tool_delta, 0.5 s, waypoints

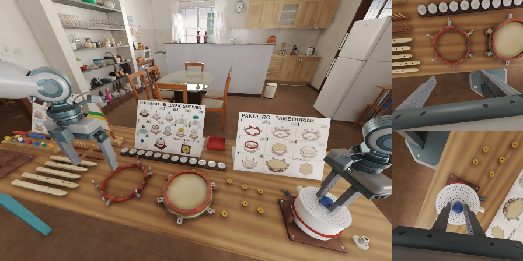R 420 436 251, 0 100 0, -8 0 100, 38. L -338 350 331, 0 100 0, 99 0 -15, 128. Base. Camera 586, 0 55 83, 100 0 0

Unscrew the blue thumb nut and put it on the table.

R500500500500500498462 L500500500500500500500 B500500500
